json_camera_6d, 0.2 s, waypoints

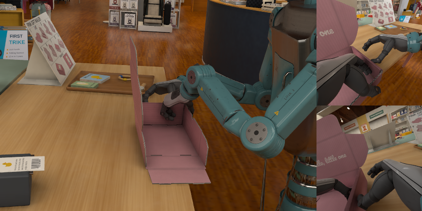R -2 -3 1514, -25 70 -67, -97 -17 18, 65, tips 16 6 121, 21 86 125, 4 86 125. L 74 32 1478, 24 64 73, 96 -4 -27, 46, tips 16 -12 125, 18 -70 124, 4 -75 125. Base. Camera 1310, 6 -95 -31
{"right": {"position": [-0.002, -0.003, 1.514], "rotation": [-0.010, -0.693, -0.721, -0.969, -0.170, 0.177], "gripper": 0.065, "thumb": [0.016, 0.006, 0.121], "index": [0.021, 0.086, 0.125], "middle": [0.004, 0.086, 0.125]}, "left": {"position": [0.074, 0.032, 1.478], "rotation": [0.146, -0.768, 0.624, 0.961, -0.040, -0.274], "gripper": 0.046, "thumb": [0.016, -0.012, 0.125], "index": [0.018, -0.070, 0.124], "middle": [0.004, -0.075, 0.125]}, "base": [0.000, 0.000, 0.000]}

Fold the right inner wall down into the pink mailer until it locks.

{"right": {"position": [0.002, -0.004, 1.502], "rotation": [0.135, -0.692, -0.709, -0.956, -0.279, 0.090], "gripper": 0.077, "thumb": [0.025, -0.007, 0.120], "index": [0.021, 0.086, 0.125], "middle": [0.004, 0.087, 0.125]}, "left": {"position": [0.075, 0.029, 1.483], "rotation": [0.160, -0.775, 0.612, 0.956, -0.033, -0.292], "gripper": 0.045, "thumb": [0.015, -0.016, 0.125], "index": [0.021, -0.076, 0.125], "middle": [0.004, -0.075, 0.125]}, "base": [0.000, 0.000, 0.000]}
